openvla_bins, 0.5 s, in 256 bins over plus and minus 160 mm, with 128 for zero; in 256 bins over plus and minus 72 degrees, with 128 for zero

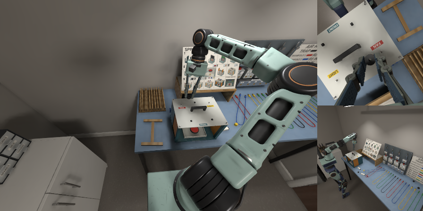R 177 -65 659, -6 82 56, -97 -18 16, 23. Base. Head -5 49. Camera 728, 0 -66 -75

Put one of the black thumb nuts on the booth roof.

70 114 164 128 92 88 1 128 128 128 128 128
